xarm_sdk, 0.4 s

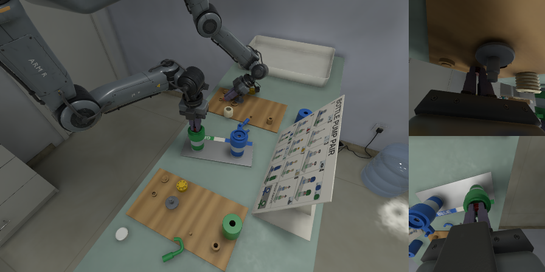R 202 56 141, 0 0 -100, -98 -19 0, 10. L 190 405 27, -63 -31 -71, 44 -90 0, 10. Base. Camera 507 -407 724, -33 56 -76, 89 46 -4
right.set_servo_cartesian([201.6, 56.4, 140.6, 180.0, -0.1, -78.9])
right.set_gripper_position(92)
left.set_servo_cartesian([189.7, 404.6, 26.9, -179.9, 44.4, 26.5])
left.set_gripper_position(95)
base.move(0.0, 0.0, 0.0)

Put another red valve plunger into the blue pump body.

right.set_servo_cartesian([201.6, 56.4, 140.6, 180.0, -0.1, -79.3])
right.set_gripper_position(201)
left.set_servo_cartesian([189.8, 404.5, 27.0, -180.0, 44.4, 26.4])
left.set_gripper_position(0)
base.move(0.1, 0.2, 0.0)
